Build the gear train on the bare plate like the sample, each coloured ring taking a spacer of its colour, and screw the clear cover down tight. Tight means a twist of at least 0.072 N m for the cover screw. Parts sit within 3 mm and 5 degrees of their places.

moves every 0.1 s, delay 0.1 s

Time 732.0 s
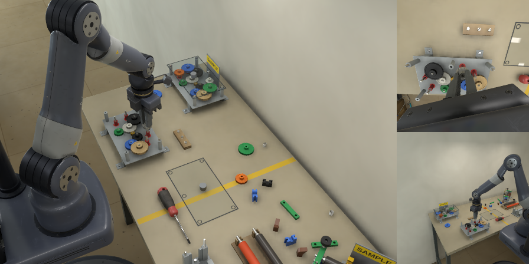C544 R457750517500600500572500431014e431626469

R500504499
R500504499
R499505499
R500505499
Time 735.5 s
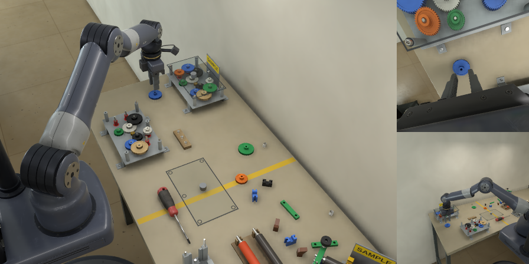C544 R459761580499600499545500411028e435666507

hold
R500498499
hold
R500500499
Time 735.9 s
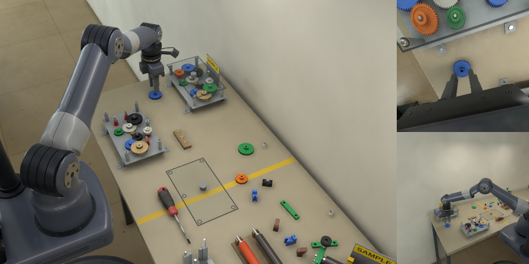C544 R458763580500600500545500411028e435667507

R500506500
R500511501
R499512501
R499511499
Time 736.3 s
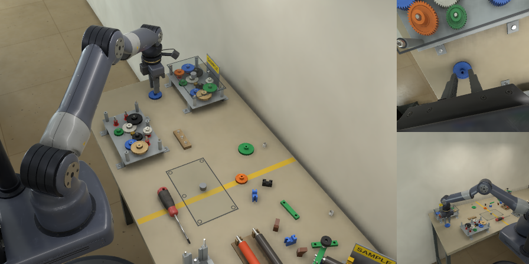C544 R459765580500600500545500411028e435669508

R500507499
R500504499
hold
hold
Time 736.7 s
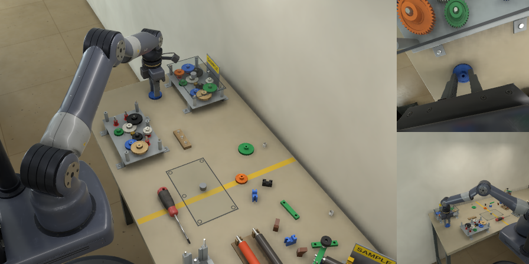C544 R458769581500600500545500411028e435671509

R500499499500501500472
hold
hold
hold
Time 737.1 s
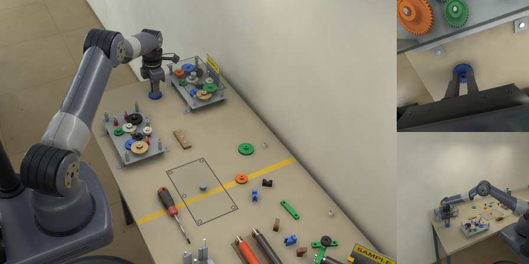C544 R459770581500600500544500410014e435671509

hold
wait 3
R499498498
hold
hold
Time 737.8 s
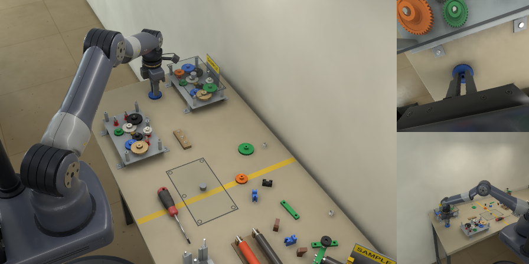C544 R458769580500600500544500410013e435671509

R499499499
hold
R499498499
R500491499
R499481498
R497470492
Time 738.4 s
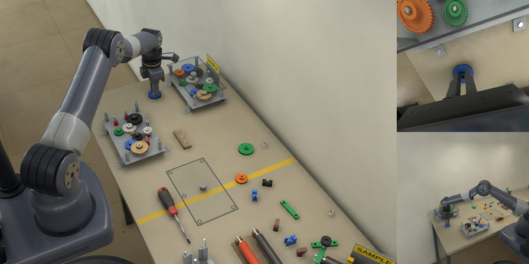C544 R458768580500600500544500410013e435670509

R493463486
R488462477
R484467470
R482472464
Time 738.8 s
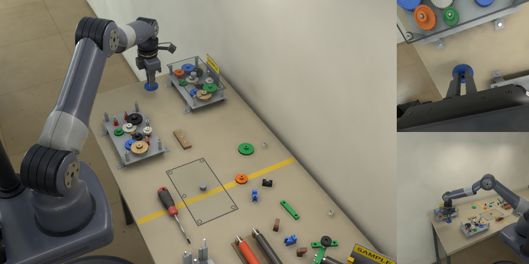C544 R455754575500600500544500410013e432657502

R481477460
R480483458
R478488457
R478494457
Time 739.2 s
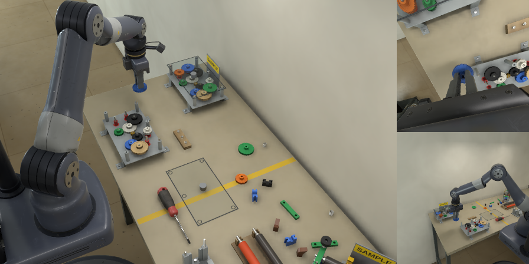C544 R447744558500600501544501410013e427639489

R479500458
R484509467
R489516477
R494516488
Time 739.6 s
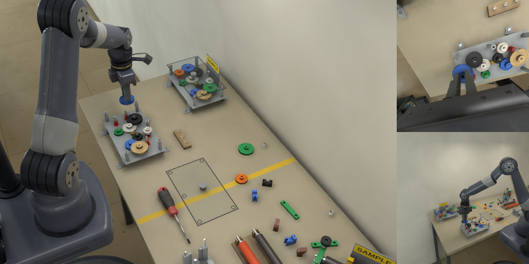C544 R438744541500600500544500410013e422630479

R498511495
R500505499
hold
hold
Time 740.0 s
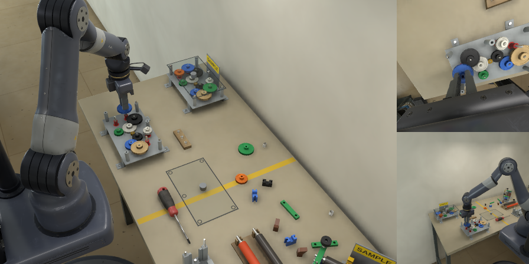C544 R437750538500600500544500410013e422631480

hold
R500500499
R501502499
R501503499
R501503499
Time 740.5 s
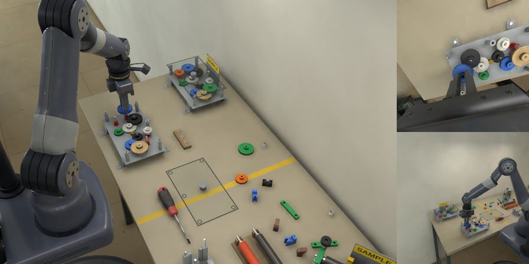C544 R437750538500600500544500410013e422631480

R500503499
R500504499
R500504500
R500504500
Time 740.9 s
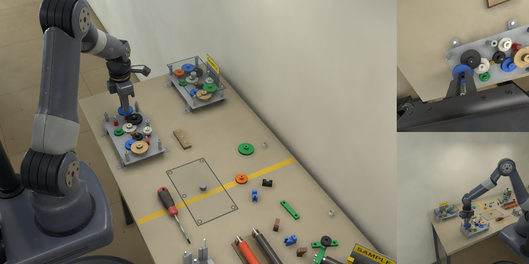C544 R437752539500600500544500410013e423632481

R500504499
R500504499
R500504499
R500504499
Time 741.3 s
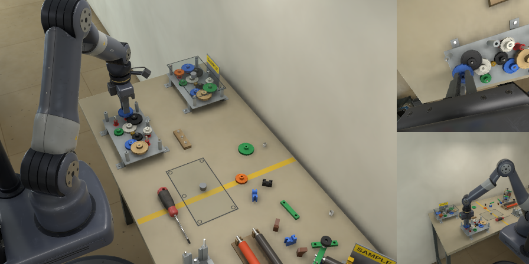C544 R437754539500600500544500410013e423633483

R500504499
R500504499
R500503499
hold
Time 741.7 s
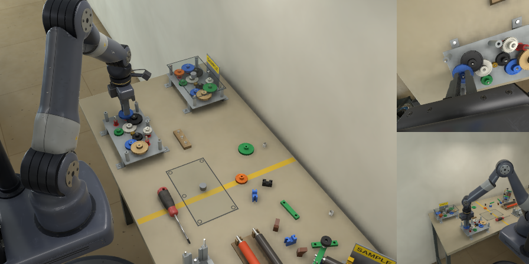C544 R437756539500600500544500410013e423634484

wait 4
R500500499
hold
hold
R500500499500500500510
hold
R500499499
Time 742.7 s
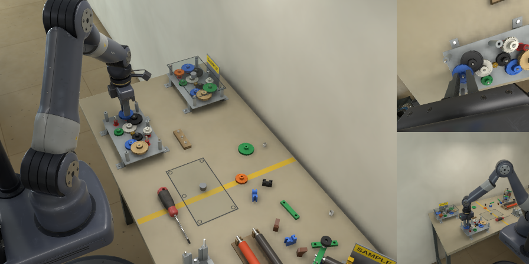C544 R437757539500600500544500410022e423634484

hold
hold
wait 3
R502490498
R506481497500500500505
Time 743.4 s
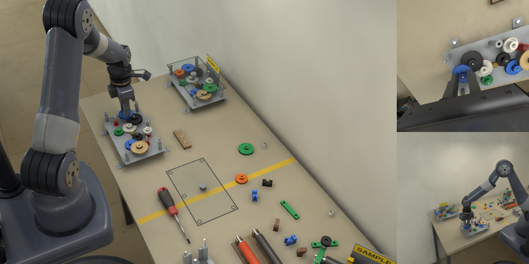C544 R437756539500600500544500410023e423634484

R519477494
R533479489
R543483486
R548487485
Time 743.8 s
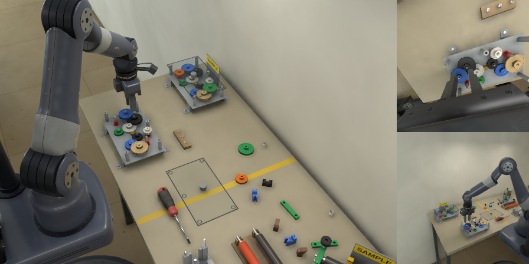C544 R445748536500600500544500410028e426630478

R550492484
R551494483
R551497484
R551498484
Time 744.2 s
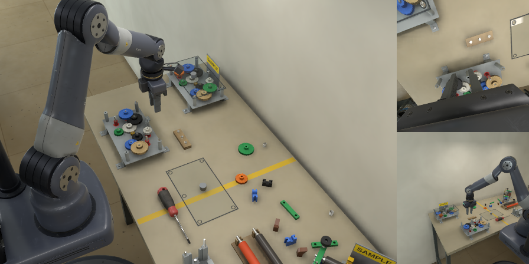C544 R467744530499600500544500410028e435630474

R551500483
R551502483
R550503484
R550504484
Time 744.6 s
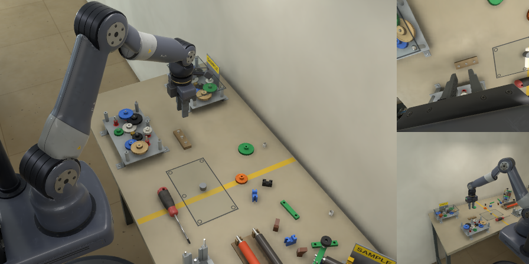C544 R490744523499600500544500410028e446634472

R550505484
R550507484
R549510484
R549512485
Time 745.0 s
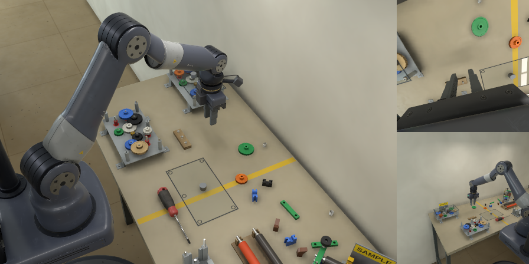C544 R512747516499600500544500410028e459641471

R547515485
R544519485
R534523488
R523524492
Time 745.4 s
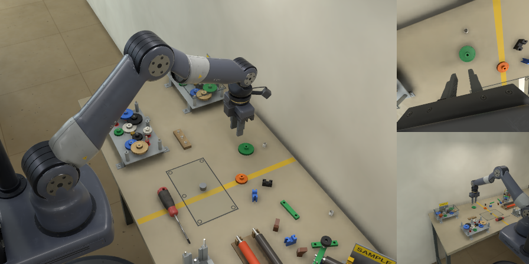C544 R533754510499600500544500410028e472653470

R511518497
R504512498
R500506499
hold
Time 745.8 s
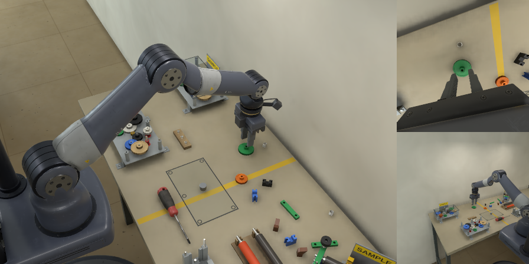C544 R540762508500600499544500410028e477660470

hold
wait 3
R499498500
hold
R499499499
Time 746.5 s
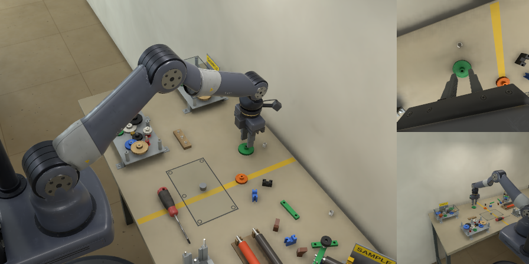C544 R540763508500600500544500410028e477661470

hold
hold
R499505500
R499512500
R499514500
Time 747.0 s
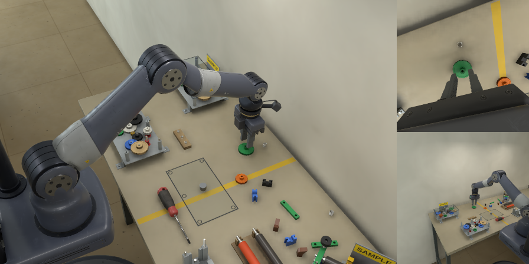C544 R540764508500600500544500410028e477661470

R500511499
R500507499
R500504499
hold
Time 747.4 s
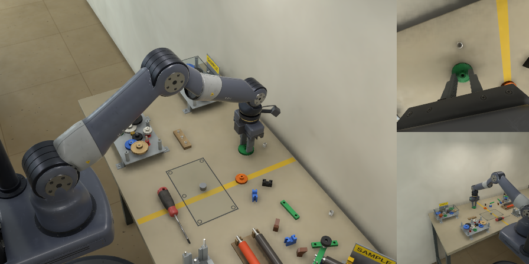C544 R540769508500600499544500410028e479664471

hold
R499499499501500500472
hold
hold
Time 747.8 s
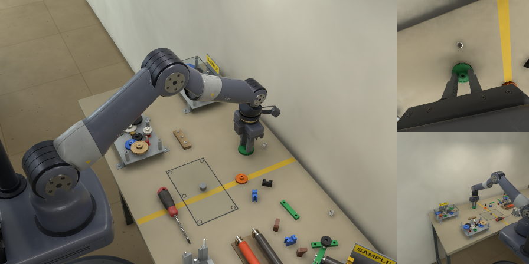C544 R540769508500600500544500410021e479664471

hold
hold
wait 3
R499489500
R497478500
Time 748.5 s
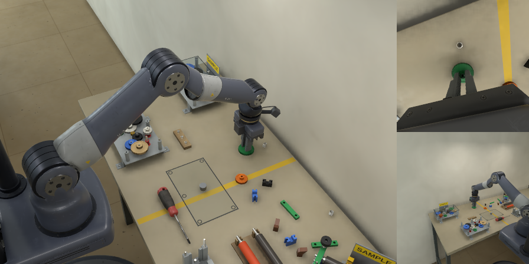C544 R540769508500600500544500410013e479664471

R489467499
R480461498
R468461498
R458467499
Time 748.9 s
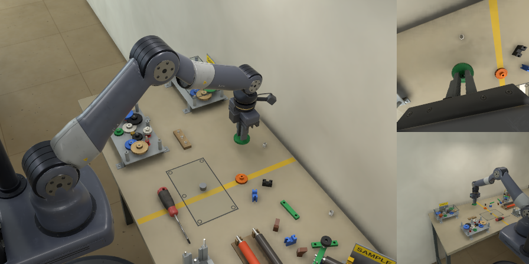C544 R534754508500600501544500410013e473654469

R450473499
R447479498
R446484498
R445488499
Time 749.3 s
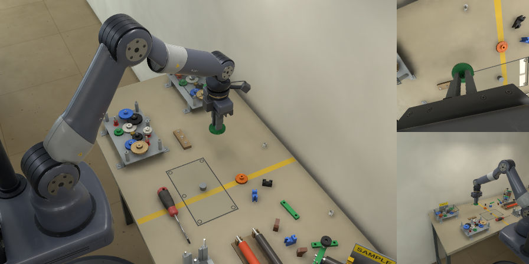C544 R512744508500600500544500410013e458638466

R444491499
R444494498
R444497498
R444500498
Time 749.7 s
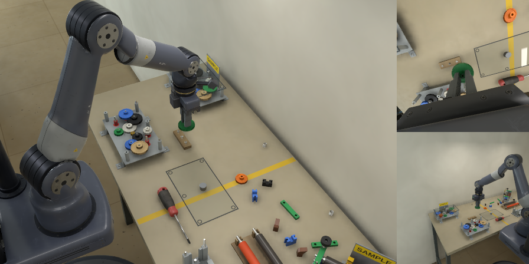C544 R487741507500600500544500410013e444627462

R445504498
R447508498
R457513499
R469517499
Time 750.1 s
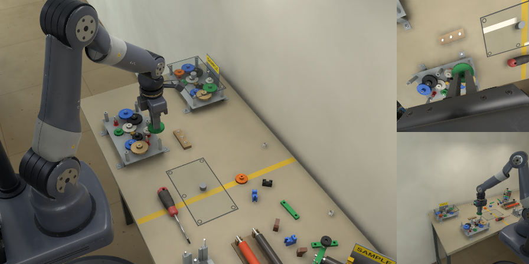C544 R464743507500600500544500410013e432622460

R483516499
R495512499
R500507499500500500500
hold
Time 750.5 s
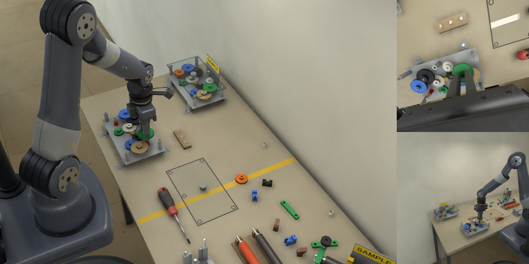C544 R457750507500600500544500410013e430623463

hold
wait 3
R501499500
hold
R501500499
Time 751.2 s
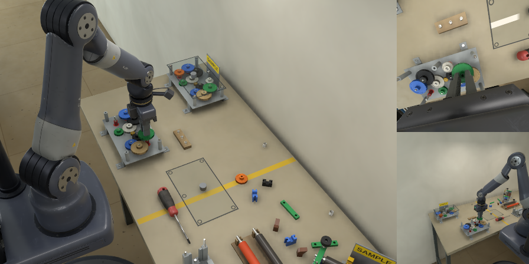C544 R457750507500600500544500410013e431623463

hold
hold
hold
R499501499
R499502499
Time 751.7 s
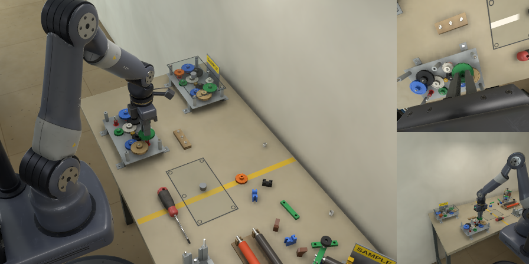C544 R458750507500600500544500410013e431624464

R499503499
R500504498
R500505499
R500505499
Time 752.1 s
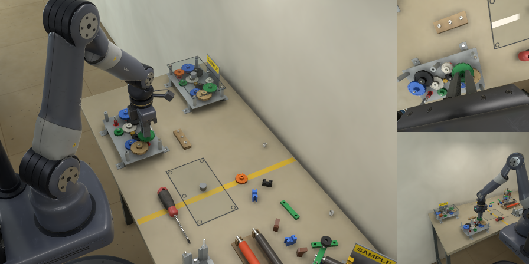C544 R457752507500600500544500410013e431624465

R500505499
R500505499
R500505499
R500504499
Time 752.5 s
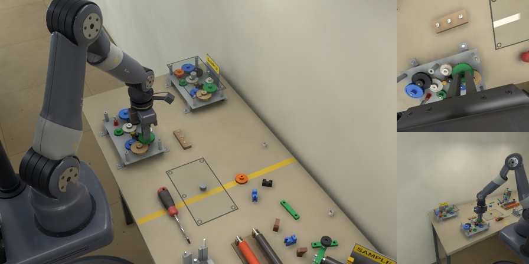C544 R457754507500600500544500410013e433625466

R500504499
R500504499
R500503499
hold
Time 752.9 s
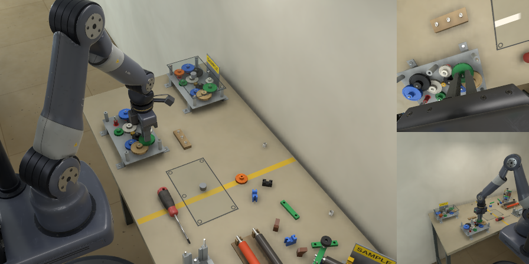C544 R457756507500600500544500410013e433626468

hold
R500500499500500500510
hold
R500499499
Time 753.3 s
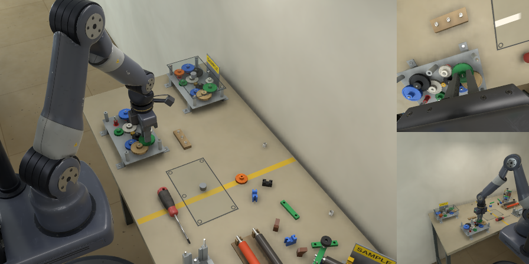C544 R457757507500600500544500410022e434626468

hold
hold
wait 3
R501490499
R505480497500500500505
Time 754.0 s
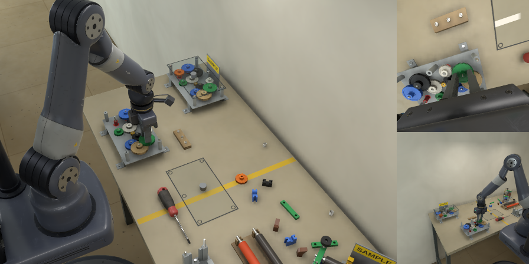C544 R457756507500600500544500410023e433626468

R516475492
R529475487
R540481483
R546487481
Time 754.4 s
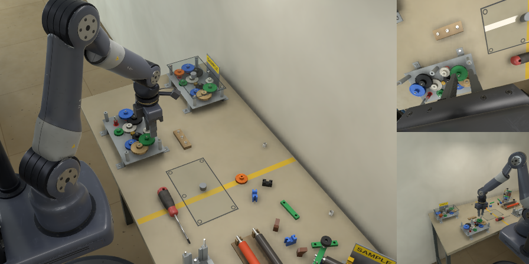C544 R464747504500600500544500410028e433623460

R548494480
R549498479
R550501478
R549503479
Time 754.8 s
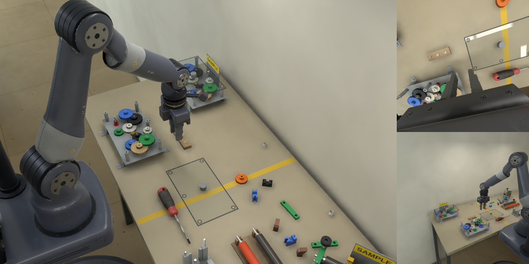C544 R486743495500600500544500410028e441624456

R549506480
R549508480
R548511479
R547513479
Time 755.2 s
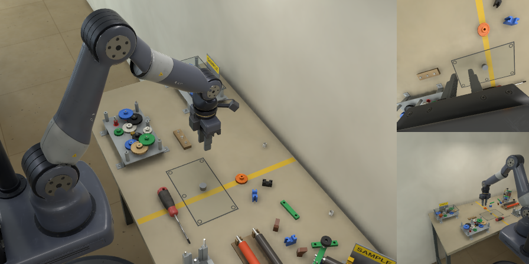C544 R507746487500600500544500410028e454630455

R545517481
R543521482
R533524486
R521524491
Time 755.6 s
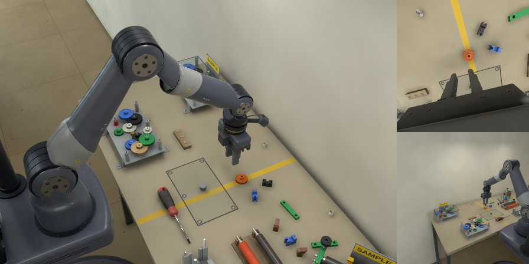C544 R528753478500600500544500410028e468640453

R510519495
R503513498
R500506499
R499502500
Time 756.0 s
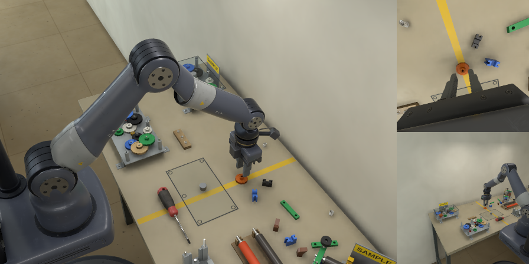C544 R534762475500600500544500410028e475647454

hold
hold
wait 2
R498499499
hold
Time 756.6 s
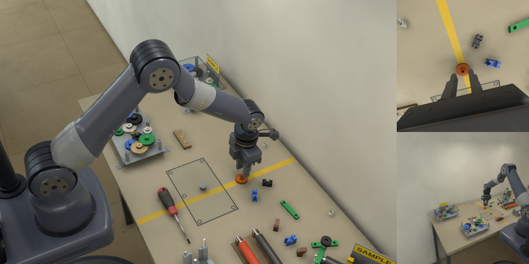C544 R534763476500600500544500410028e475647454

hold
hold
R499505499
R499512499
R499513500
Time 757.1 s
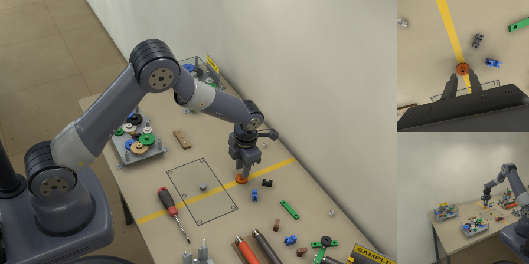C544 R534764475500600500544500410028e475647454

R499511500
R499508499
R499504499
hold
